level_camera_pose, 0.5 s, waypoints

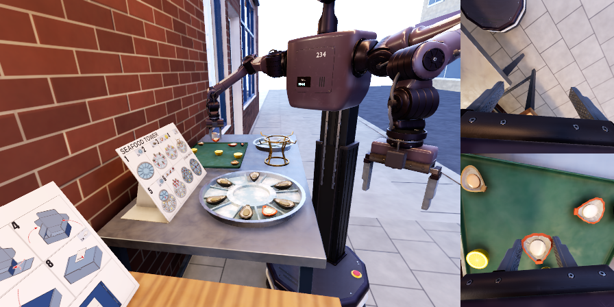R -114 400 1487, 0 100 0, 100 0 7, 50. L 367 285 489, 0 100 0, 63 0 -77, 110. Base. Camera 482, -2 33 95, 100 5 0
R472600622500600500600500507050 L592571372500600500563500423110 B500500500

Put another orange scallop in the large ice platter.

R474600572500600500589500546044
